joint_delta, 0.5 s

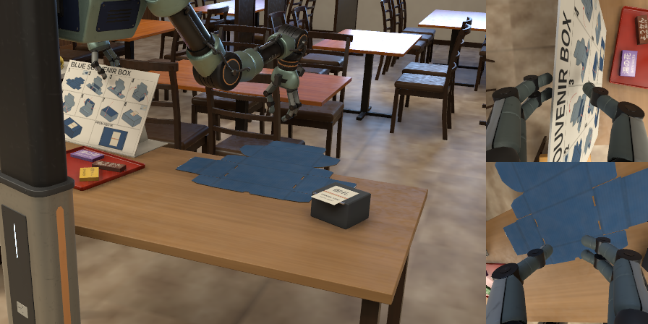R joints 34 0 70 12 -98 92, 617 -187 225, 10 20 -97, 2 -98 -20, 40, tips 0 -29 145, 12 28 146, -12 28 146. L joints 46 40 33 50 -93 -22, 556 531 243, 11 -39 -91, -98 -19 -4, 41, tips 0 31 145, 12 -28 147, -12 -26 147. Torso joints 906. Base. Camera -888 -1276 715, 73 60 -33, 64 -77 3

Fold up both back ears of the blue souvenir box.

R500500500500500500501t500500500i500500500m500500500 L500500500500500500506t500501501i500497499m500495500 B500500500
